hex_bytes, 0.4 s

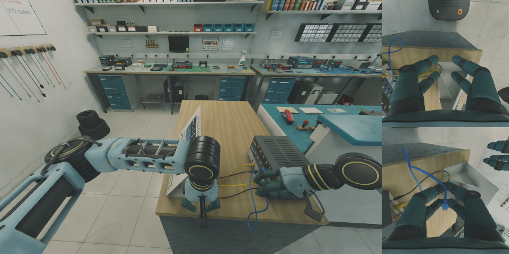R 225 410 220, -58 78 24, -79 -61 5, 0, tips 19 -2 131, 19 6 132, -19 11 130, -19 -12 130. L 28 427 183, 2 100 5, -100 1 2, 23, tips 18 20 131, 19 -20 131, -19 -19 131, -19 20 131. Base. Camera 1469, 0 60 80, 100 0 0

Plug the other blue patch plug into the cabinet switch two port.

6278937F0A0B6B7AC5FFF8008008008008008008008008008008008007FA8057FB7F17FA7FFCAB800800800800800800800800800800800800800800800
